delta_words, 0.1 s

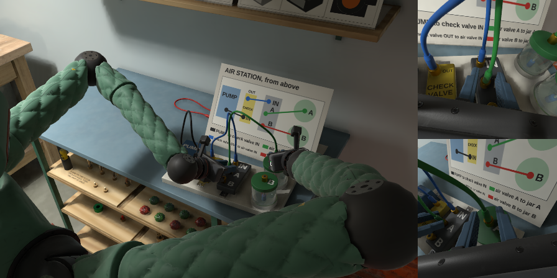R 171 798 961, -18 50 85, 98 0 21, 29. L 19 862 989, 64 49 59, 67 0 -74, 29. Base. Camera 941, -3 60 80, 100 5 0

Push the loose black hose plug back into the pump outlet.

R left 1 up 1 near 1 tipaway 0 L left 1 up 1 near 2 tipaway 0 B500500500
